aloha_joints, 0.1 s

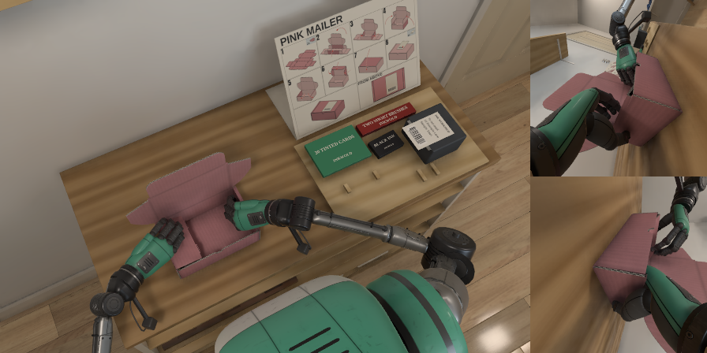R joints 29 49 -45 119 39 -41 -51, 503 -93 819, 73 -6 -69, 3 100 -5, 6, tips 12 35 123, 21 56 123, 5 56 124, -13 56 121, -27 58 109. L joints 10 42 -16 115 92 -38 -87, 495 104 867, 64 -37 -68, -1 87 -49, 41, tips 16 -20 124, 21 -73 125, 4 -77 125, -12 -73 121, -27 -75 109. Torso joints 227. Base. Camera 38 92 2004, 39 -21 -90, -46 -89 1
[0.175, 0.727, -0.282, 2.002, 1.603, -0.667, -1.514, 0.42, 0.016, -0.020, 0.124, 0.021, -0.073, 0.125, 0.004, -0.077, 0.125, -0.012, -0.073, 0.121, -0.027, -0.075, 0.109, 0.515, 0.848, -0.782, 2.077, 0.687, -0.724, -0.888, 0.06, 0.012, 0.035, 0.123, 0.021, 0.056, 0.123, 0.005, 0.056, 0.124, -0.013, 0.056, 0.121, -0.027, 0.058, 0.109, 0.227, 0.000, 0.000, 0.000]

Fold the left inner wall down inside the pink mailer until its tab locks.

[0.211, 0.761, -0.356, 2.055, 1.340, -0.625, -1.354, 0.24, 0.015, -0.027, 0.123, 0.021, -0.070, 0.125, 0.004, -0.075, 0.125, -0.012, -0.070, 0.121, -0.027, -0.073, 0.109, 0.494, 0.850, -0.793, 2.051, 0.674, -0.664, -0.917, 0.00, 0.017, 0.049, 0.119, 0.021, 0.054, 0.122, 0.005, 0.055, 0.123, -0.012, 0.054, 0.120, -0.027, 0.058, 0.109, 0.227, 0.000, 0.000, 0.000]
